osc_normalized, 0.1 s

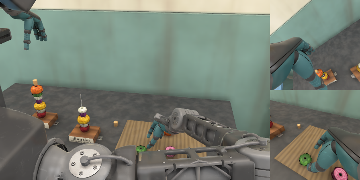R 509 -287 58, -8 49 -87, 98 18 1, 32, tips 15 14 125, 15 79 126, 6 43 74, -10 40 66. L 545 148 414, 0 0 -100, -100 0 0, 96, tips 15 12 123, 21 -106 124, 4 -106 125, -13 -107 122. Base. Camera -303 -411 681, 88 19 -44, 21 -98 -1

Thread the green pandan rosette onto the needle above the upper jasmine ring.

[0.000, 0.000, 0.000, 0.000, 0.000, 0.000, 0.33, 0.000, 0.000, 0.000, 0.000, 0.000, 0.000, 0.000, 0.000, 0.000, 0.000, 0.000, 0.000, 0.000, 0.000, 0.000, 0.000, 0.000, 0.000, -1.00, 0.000, 0.000, 0.000, 0.000, 0.000, 0.000, 0.000, 0.000, 0.000, 0.000, 0.000, 0.000, 0.000, 0.000, 0.000]
